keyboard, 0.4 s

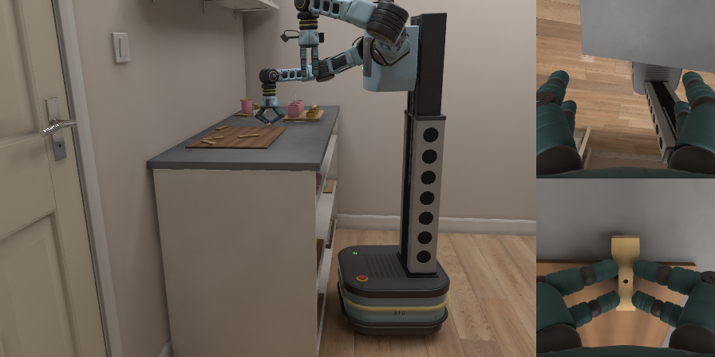R -5 334 2079, -1 100 -5, 98 1 -17, 11, tips 19 -13 108, 19 14 108, -19 14 108, -19 -13 108. L 133 77 1549, 0 100 0, 6 0 100, 112, tips 19 66 131, 19 -66 131, -19 -66 131, -19 66 131. Base. Camera 1171, -1 27 96, 100 4 0

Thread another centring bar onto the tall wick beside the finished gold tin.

R> d1 f10 w9 k4 j1 x11
